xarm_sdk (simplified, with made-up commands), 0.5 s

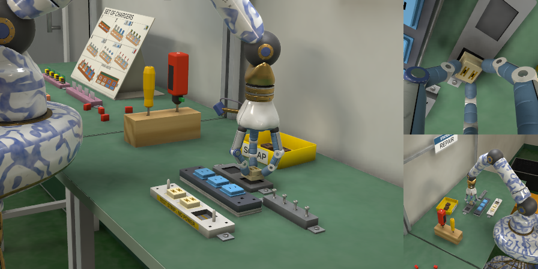R 397 -361 39, 0 1 -100, 91 -41 -1, 32, tips 0 -23 147, 22 13 147, -21 12 147. Base. Camera -674 -937 467, 80 53 -28, 56 -83 3
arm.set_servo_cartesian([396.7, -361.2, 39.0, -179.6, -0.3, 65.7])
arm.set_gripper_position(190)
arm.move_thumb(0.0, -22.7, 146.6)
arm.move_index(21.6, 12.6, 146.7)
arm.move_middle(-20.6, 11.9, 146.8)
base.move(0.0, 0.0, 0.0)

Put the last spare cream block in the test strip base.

arm.set_servo_cartesian([352.3, -366.4, 71.6, -179.5, -0.3, 65.7])
arm.set_gripper_position(101)
arm.move_thumb(0.0, -15.8, 144.1)
arm.move_index(14.5, 8.4, 143.7)
arm.move_middle(-13.7, 7.7, 143.8)
